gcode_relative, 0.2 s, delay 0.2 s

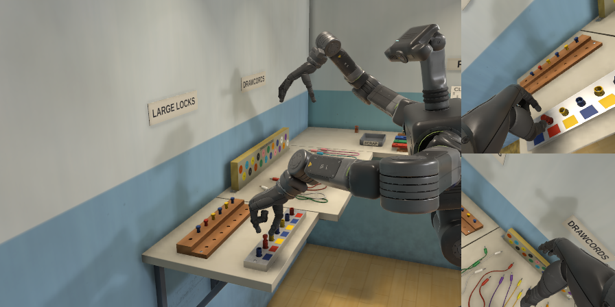R 480 -293 325, 0 0 -100, 100 0 0, 96, tips 15 -12 123, 21 106 124, 4 106 125, -13 107 122, -28 104 102. L 487 277 70, 5 -1 -100, -99 13 -5, 10, tips 14 -29 124, 15 -64 125, 7 -45 66, -10 -40 58, -22 -41 52. Base. Camera 266 1295 583, 28 -92 -28, -96 -28 -4

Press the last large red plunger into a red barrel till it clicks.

T2 G91 G1 X32.3 Y-12.7 Z1.2 A0.1 B0.4 C-0.2 S10.5
T2 M100 (thumb) 0.6 1.3 -0.3
T2 M100 (ring) 0.0 0.3 1.4
T2 M100 (little) 0.2 0.9 3.4
